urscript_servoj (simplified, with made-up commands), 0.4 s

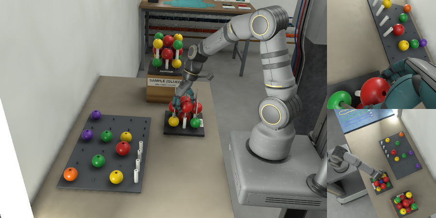R joints 45 15 -2 115 26 48 -94, 337 -227 126, -27 -16 -95, 82 48 -31, 45, tips 13 10 105, 18 68 106, 3 68 105. Torso joints 572. Base. Camera 396 811 747, 3 -85 -53, -100 -6 4
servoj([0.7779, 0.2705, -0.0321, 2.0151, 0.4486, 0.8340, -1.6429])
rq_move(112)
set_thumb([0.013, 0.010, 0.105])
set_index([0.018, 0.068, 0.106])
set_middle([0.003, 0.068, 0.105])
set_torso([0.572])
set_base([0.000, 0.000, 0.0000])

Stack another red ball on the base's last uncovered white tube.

servoj([0.7864, 0.3291, -0.0214, 2.0361, 0.4815, 0.7611, -1.6894])
rq_move(160)
set_thumb([0.014, 0.027, 0.102])
set_index([0.017, 0.059, 0.105])
set_middle([0.003, 0.060, 0.104])
set_base([0.000, 0.000, -0.0001])
